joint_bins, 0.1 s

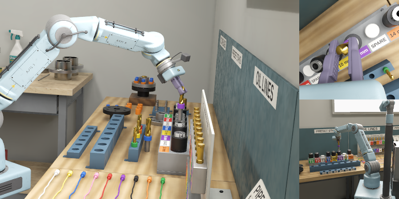R joints 52 34 18 71 -63 62 -133, 510 -506 252, 9 -64 -77, -99 -15 0, 15. Torso joints 471. Base. Camera -975 -1392 563, 81 56 -20, 58 -82 6

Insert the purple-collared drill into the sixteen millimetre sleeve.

128 128 128 130 128 126 131 0 128 128 128 128
